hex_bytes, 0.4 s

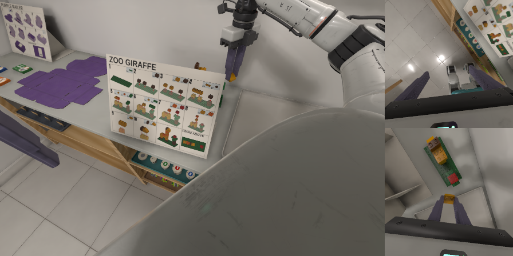R 154 318 521, 0 100 -1, 81 0 59, 30. L -277 205 61, 0 100 0, 80 0 60, 128. Base. Head -37 52. Camera 500, 0 78 62, 100 0 0

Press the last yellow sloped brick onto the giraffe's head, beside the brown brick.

A8B7307698007F7477D74800800800800800800000800800800800800
